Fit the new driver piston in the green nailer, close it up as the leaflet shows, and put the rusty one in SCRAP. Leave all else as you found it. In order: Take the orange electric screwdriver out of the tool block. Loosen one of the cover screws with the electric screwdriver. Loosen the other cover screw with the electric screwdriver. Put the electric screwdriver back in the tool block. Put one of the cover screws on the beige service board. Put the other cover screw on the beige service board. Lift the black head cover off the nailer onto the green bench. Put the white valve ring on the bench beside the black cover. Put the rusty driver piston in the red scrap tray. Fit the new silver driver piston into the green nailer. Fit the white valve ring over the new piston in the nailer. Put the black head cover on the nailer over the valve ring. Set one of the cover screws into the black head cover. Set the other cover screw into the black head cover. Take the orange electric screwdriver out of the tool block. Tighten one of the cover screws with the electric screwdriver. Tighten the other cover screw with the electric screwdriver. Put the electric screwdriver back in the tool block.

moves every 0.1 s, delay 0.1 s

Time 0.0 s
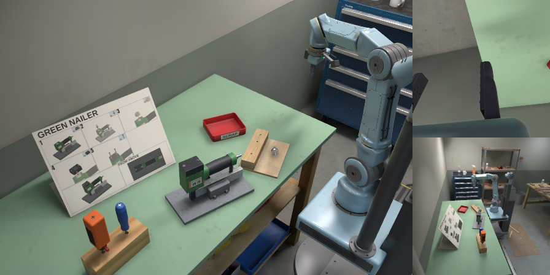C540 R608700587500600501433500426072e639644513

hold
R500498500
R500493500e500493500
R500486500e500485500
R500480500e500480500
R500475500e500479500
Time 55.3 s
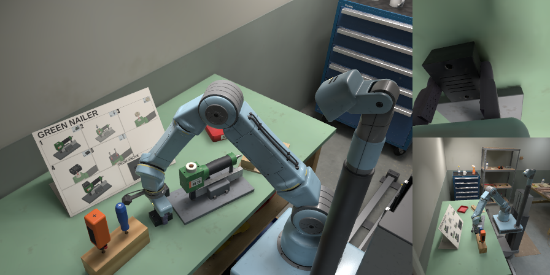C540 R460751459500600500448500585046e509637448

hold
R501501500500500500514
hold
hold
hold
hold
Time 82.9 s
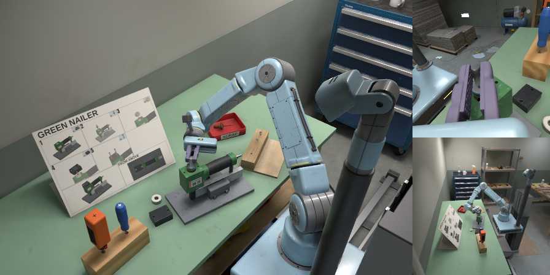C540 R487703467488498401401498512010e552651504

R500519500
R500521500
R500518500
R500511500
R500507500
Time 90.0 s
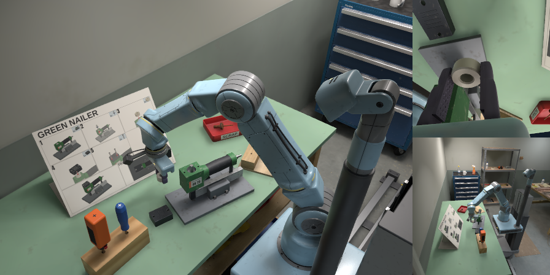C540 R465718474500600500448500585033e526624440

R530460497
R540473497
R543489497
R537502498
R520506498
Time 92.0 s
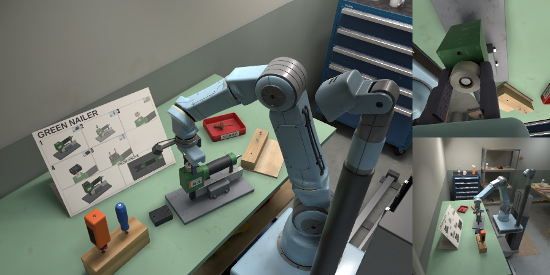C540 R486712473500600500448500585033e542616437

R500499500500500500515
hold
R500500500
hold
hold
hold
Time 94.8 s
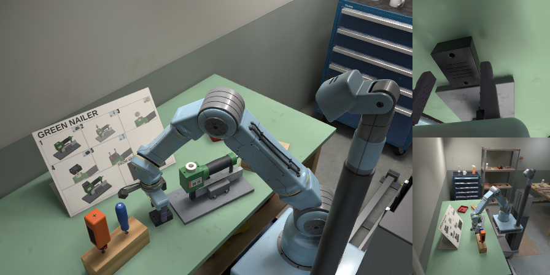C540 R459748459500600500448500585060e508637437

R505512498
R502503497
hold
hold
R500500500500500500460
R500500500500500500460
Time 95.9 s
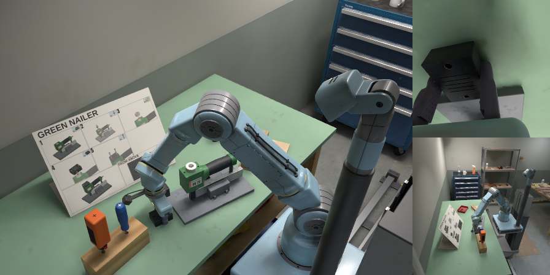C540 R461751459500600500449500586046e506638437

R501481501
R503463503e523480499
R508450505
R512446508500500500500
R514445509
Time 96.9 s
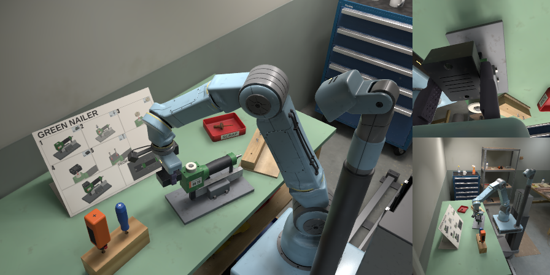C540 R472706465499600500448500586046e539617435

R534493523
R530507519
R518509511
hold
hold
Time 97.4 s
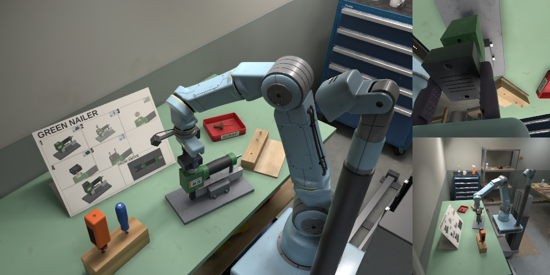C540 R486705474499600500448500585046e546615436

hold
R500501500
R500504500499500499500
R500508499
R500512499
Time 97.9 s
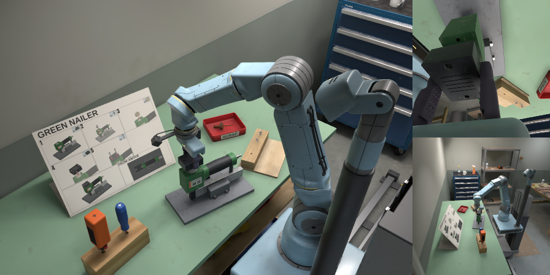C540 R486706474500600500448501585046e544615436

R501513500
R500512501
R500507500
hold
hold
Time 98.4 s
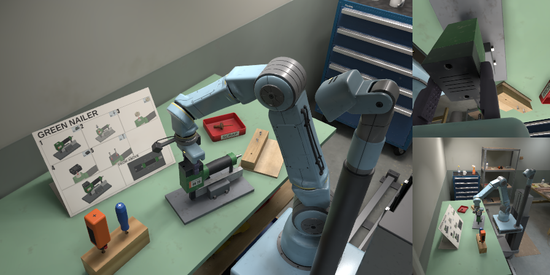C540 R486711474500600500448501585046e542616437

hold
R500501500500500500514
hold
hold
hold
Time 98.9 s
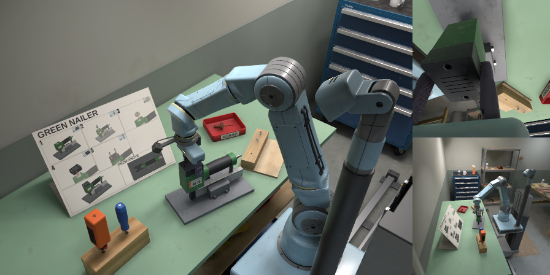C540 R486712474500600500448501585060e542616437

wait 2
R499496502
R499491504
R507483509
R517479515500499500500
R530485523
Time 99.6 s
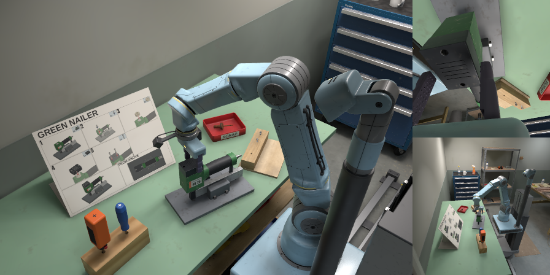C540 R489705478500600500447501585060e546615437

R539497529500498500500
R544502532500497500500
R544503532500497500500
R544504532500498500500
R543506534500498500500
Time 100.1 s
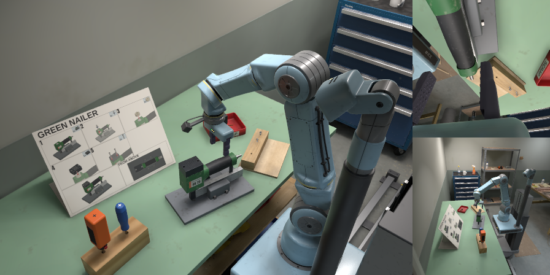C540 R512706494500600499444500583060e555613440

R540512535500498500500
R536518536500498500500
R531523537500498500500
R528526537500497500500
R528528539
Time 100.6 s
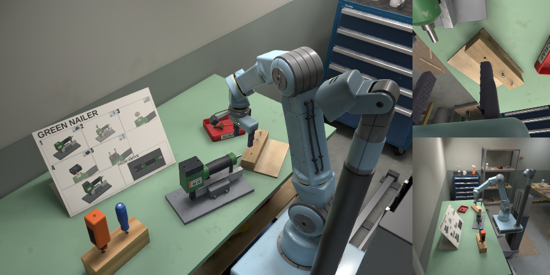C540 R531716513500600499440500580060e551616452

R528529539501498500500
R527529538501497500500
R526528537
R523525533500498500500
R518519525
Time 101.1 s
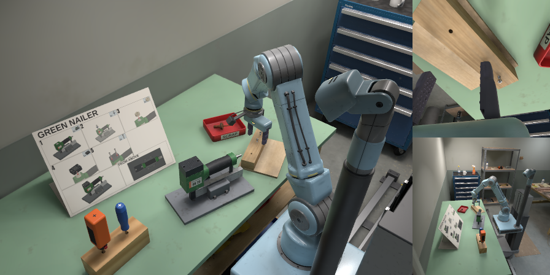C540 R546731533500600500436500577060e548626473

R510510514
hold
hold
hold
hold
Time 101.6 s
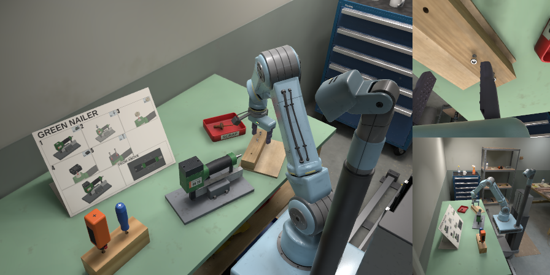C540 R548733537500600500436500577060e548628477

hold
R502509499500499500462
R504516498
R504515498500500500500
R503507498
hold
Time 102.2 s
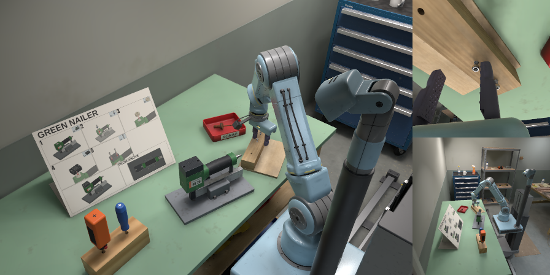C540 R549738536500600500436500576033e548630480

R501501500
hold
hold
R500500500500500500478
hold
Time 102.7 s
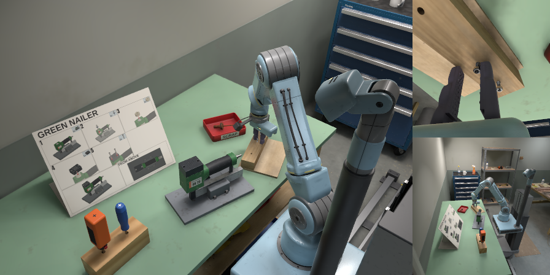C540 R550739536500600500436500577022e548630480

hold
hold
hold
hold
R500497500
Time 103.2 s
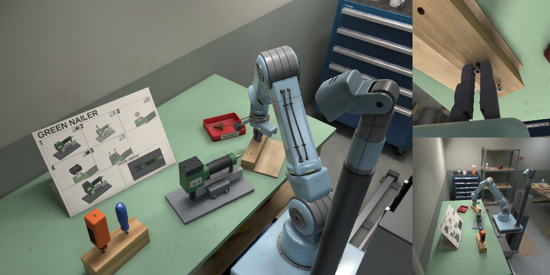C540 R550739536500600500436500577008e548630480

R499486500
R497473498
R489466487
R478465475
R471468467
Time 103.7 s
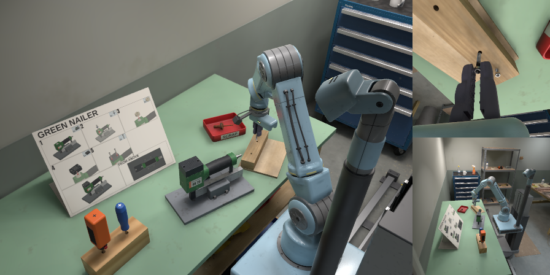C540 R547727532500600500436500577007e550623468

R468473464
R467477462
R467479461
R466480461
R466480461
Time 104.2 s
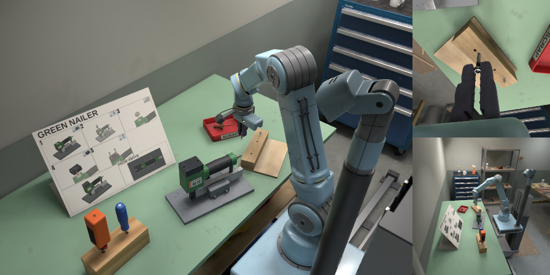C540 R529714512500600500436500577007e552615449

R465479460500500499500
R466480461
R465480461
R465480460
R466480460
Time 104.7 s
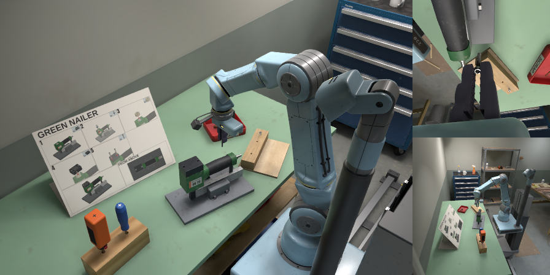C540 R510702491501600500436500577007e557612438

R466480461
R469482465
R475486471
R486497484
R495507495
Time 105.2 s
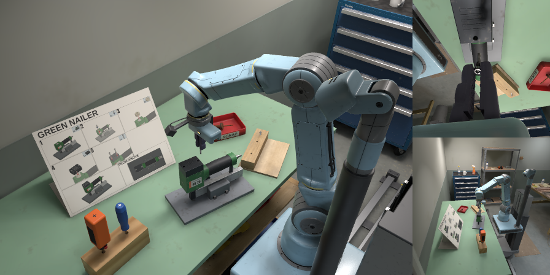C540 R494693473500600500436500577007e557612434

R499508500
hold
hold
hold
R500504501499500500500
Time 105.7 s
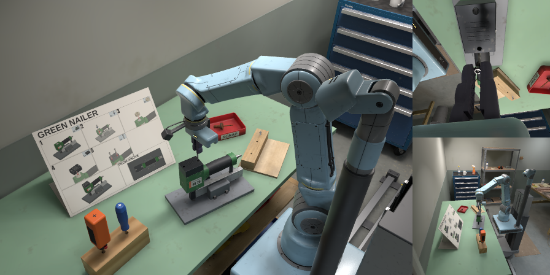C540 R494696473500600500436501577007e556612434

R500507501497500499500
R500507501
R500505501
R500505500
R500505500
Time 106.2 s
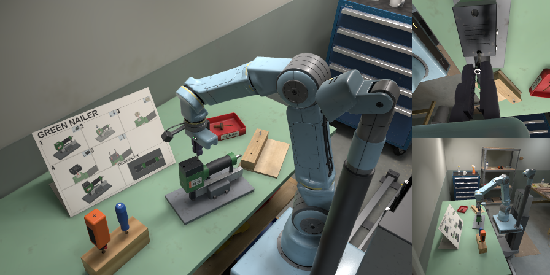C540 R494699473501600497436503577007e554613435

R500503500
hold
hold
R500506500
R501512500
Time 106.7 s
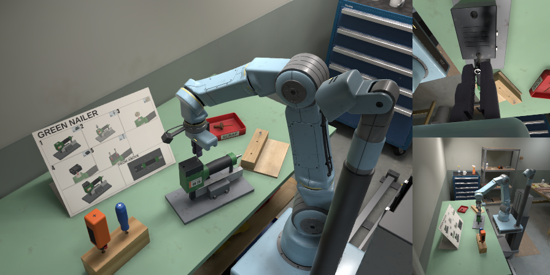C540 R494701473501600497436503577007e553613435

R500515500
R500513500
R500508500500504500500
R501502500500510500500
R500500500500514501500
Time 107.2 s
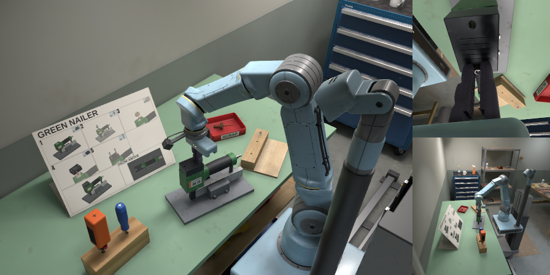C540 R494706473501600497441503581007e550613436

R500500500500515500500
R500500500500514500500
R500500500500511500500
R500500500500506500500
hold
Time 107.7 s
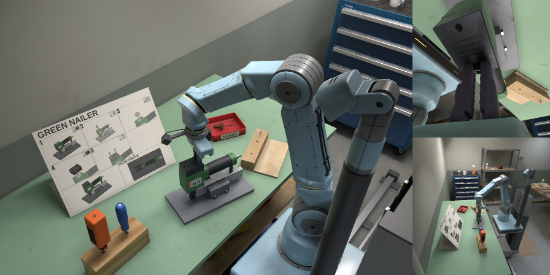C540 R494706473500600496460504592007e551613436

hold
R500500500500500500514
hold
hold
hold
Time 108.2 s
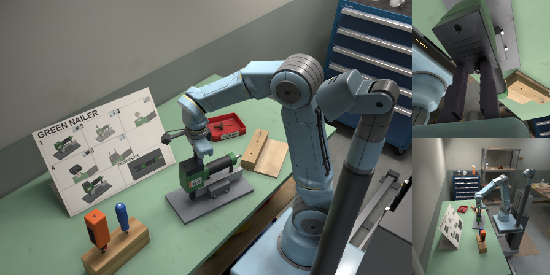C540 R494706473500600496460503592021e551613436

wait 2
R499496502
R500493506
R509494516500499500500
R519498527500497500500
R527505536501496500500
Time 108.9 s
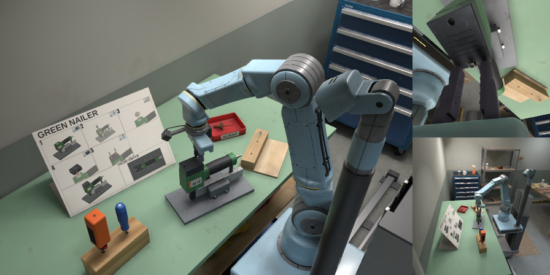C540 R496704478500600496459503591021e552613437

R531511541501496500500
R533514542500496500500
R533514543500495501500
R533514542501495501500
R533515542501495500500
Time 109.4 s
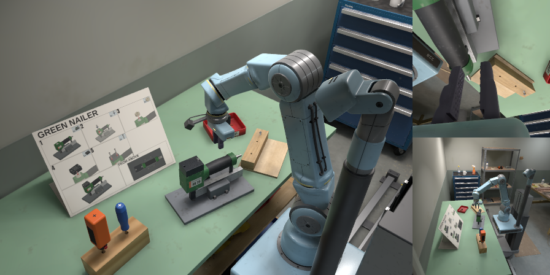C540 R513710500500600497451502587021e551615446

R532516541501496500500
R532518541501496500500
R532520540501495500500
R531521540500495500500
R531521540501496500500
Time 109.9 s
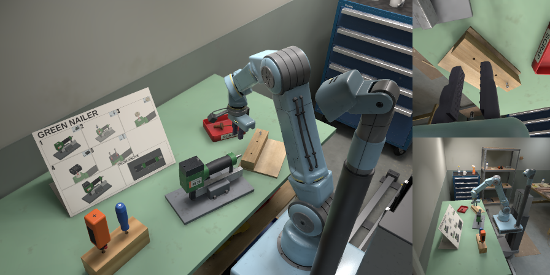C540 R531719521500600499444501583021e547621462

R531521540501496500500
R531521539501495501500
R530521539501495501500
R527519535501496500500
R521515527501497500500
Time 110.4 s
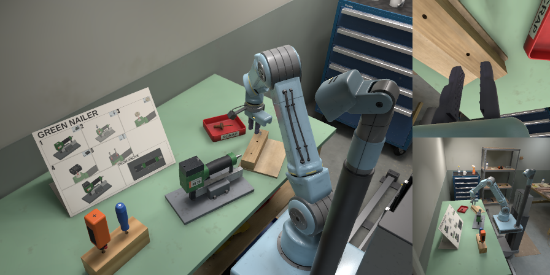C540 R548731543500600500437500578021e550630481

R512508515
hold
hold
hold
R503507497
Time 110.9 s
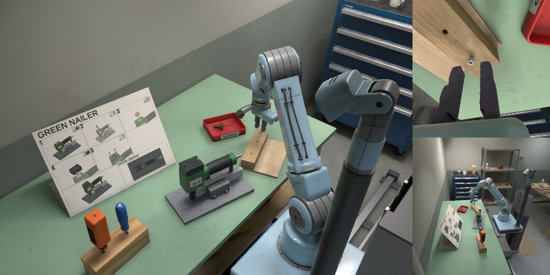C540 R552734548500600501435499576021e551632485

R505513494
R504513495
R502507497
hold
hold
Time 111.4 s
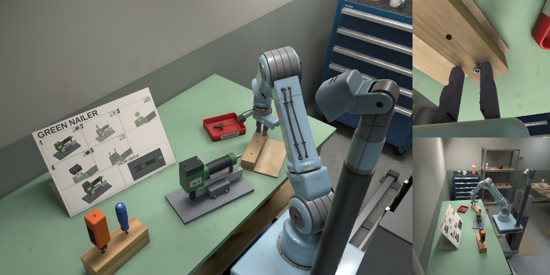C540 R554738546500600501435499576021e551633486

R500500500
hold
R500500500500500500478
hold
hold
hold
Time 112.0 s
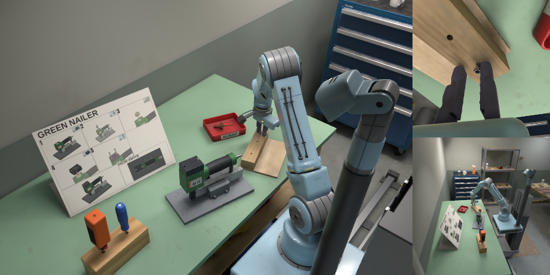C540 R554738546500600501435499576009e551633486

hold
hold
R500498500
R500486500
R499473499
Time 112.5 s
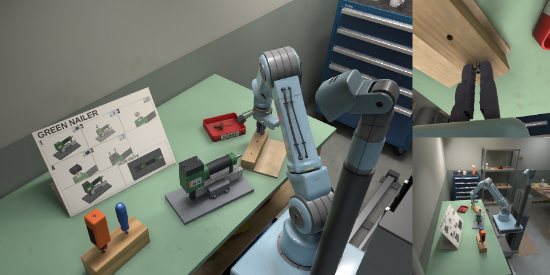C540 R554738546500600500435500576007e552632485

R494467493
R486468484
R476473473
R469477465
R466479461499500499500
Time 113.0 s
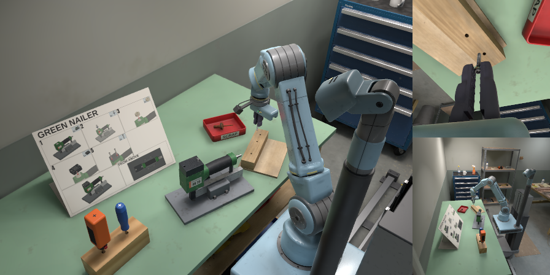C540 R546722538499600501435499576007e551623470

R464479459
R464480460
R466480460
R466479460
R466479461500500500500
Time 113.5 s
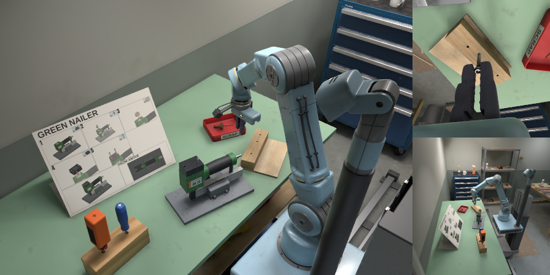C540 R527711516500600500436500576007e552616451

R465480460
R465480460
R465480461
R465480461
R464482459
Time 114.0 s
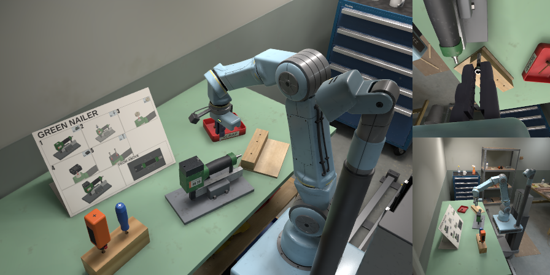C540 R508699495500600500436500577007e556613439

R464484459
R464489459
R464493459500500500500
R468498462
R472501468
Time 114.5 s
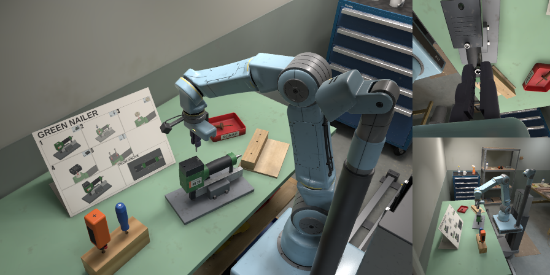C540 R489693473500600500436500577007e553613435

R485506482
R495509494
R500507500
hold
hold
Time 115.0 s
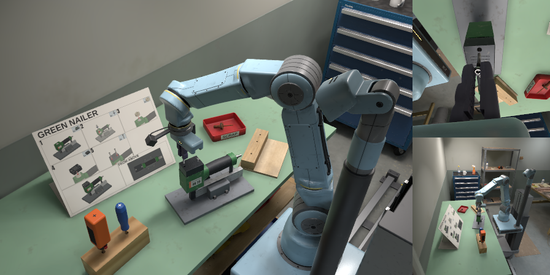C540 R483696466500600500436500576007e550613434

hold
R501504501499500499500
R501507501498500498500
R501507501
R501505500
R501505500
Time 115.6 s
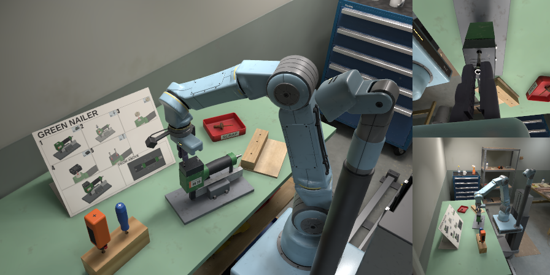C540 R483698467502600498436503576007e548614435

R499505500
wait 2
R500504500
R500499500
R500495500
R500494500
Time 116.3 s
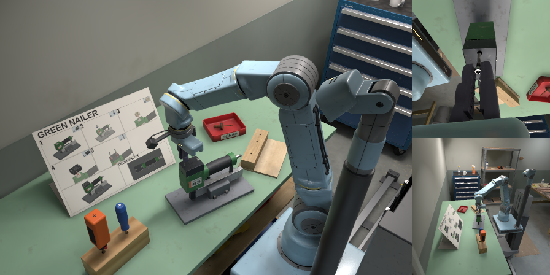C540 R483698467502600498436503576007e548614435

R500497500
hold
hold
R499501500
R499503500
R499504500
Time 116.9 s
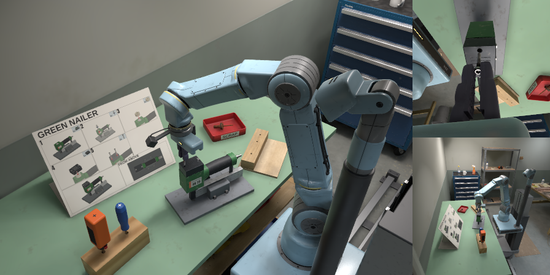C540 R483697467502600498436502576007e548614435

R500504500
R500505500
R500505500
R500503500
hold
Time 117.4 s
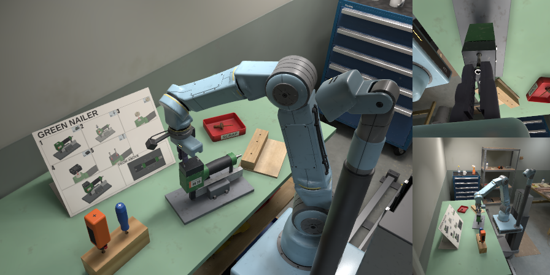C540 R483700467502600498436502576007e547614435

hold
R500506500
R500512500
R500514500
R501513500500501500500
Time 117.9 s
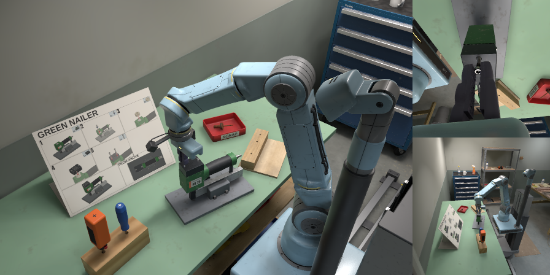C540 R483703467502600498436503576007e546615436

R501508501500505500500
R501503501500509500500
R501501501500513500500
R501501501500516500500
R501502501500514500500
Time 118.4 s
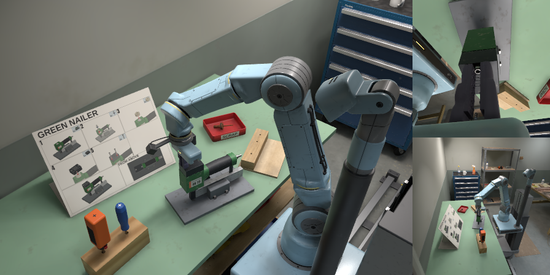C540 R483706467501600498448503585007e545615436

R501502501500511500500
R501502501500507500500
hold
hold
R500502501500500500514
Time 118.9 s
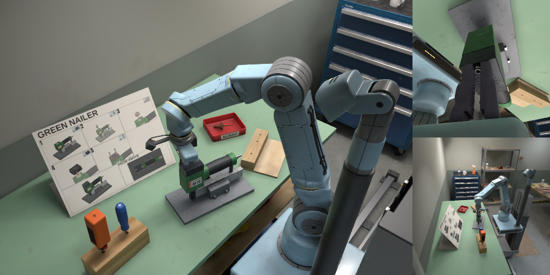C540 R483706467501600497461503592007e545615435

hold
R500501500
hold
hold
hold
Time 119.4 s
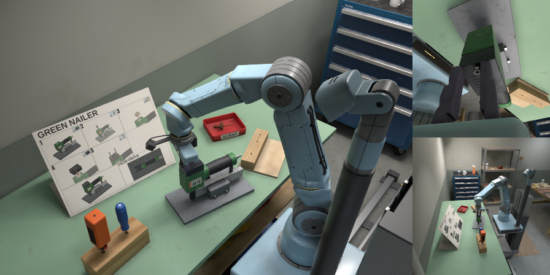C540 R483706467501600498461503592021e545615435

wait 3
R500500499
hold
hold
R499496501500500500538
R496492501
R486487492500497501500
R475486480499495502500
R466488470499493502500
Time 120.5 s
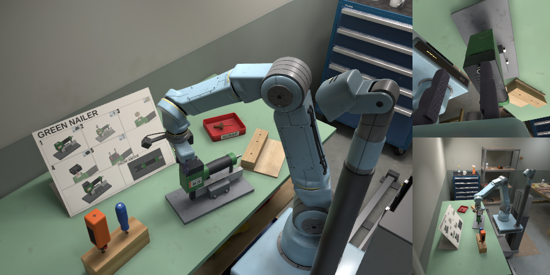C540 R477701463499600497457502590055e544615434

R461491465498492502500
R458493463498492503500
R458493463498492504500
R459493462498492504500
R460493463498492503500
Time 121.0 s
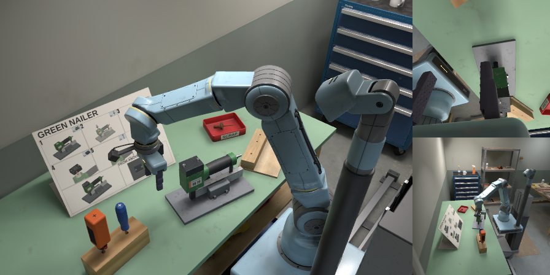C540 R455696444495600494444503583059e532619431

R459493462498492503500
R459493462498492503500
R459494463498492504500
R459495463498492504500
R459496462498492503500
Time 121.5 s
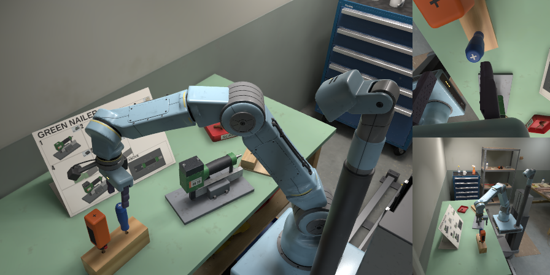C540 R433693424491599489432502573059e517628426

R460497463498492503500
R464499467498493503500
R472500475499495503500
R484500486
R495500495500499501500
